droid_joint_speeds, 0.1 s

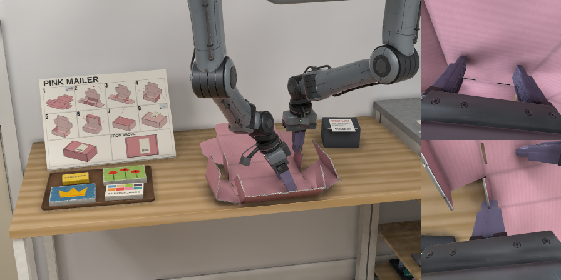R joints -4 1 -24 77 9 -66 16, 377 -117 815, 12 0 -99, 1 100 0, 2. L joints -3 -2 -30 59 -24 -43 -43, 269 -45 759, -1 -41 -91, 100 -2 0, 80. Torso joints 660. Base. Camera -1366 534 1585, 91 -19 -37, -22 -98 -2

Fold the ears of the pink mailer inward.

[-0.33, 0.31, -0.43, 0.33, 0.47, 0.70, 0.08, 0.96, 0.00, 0.00, 0.00, 0.00, 0.00, 0.00, 0.00, 0.15, 0.000, 0.000, 0.000, 0.00]
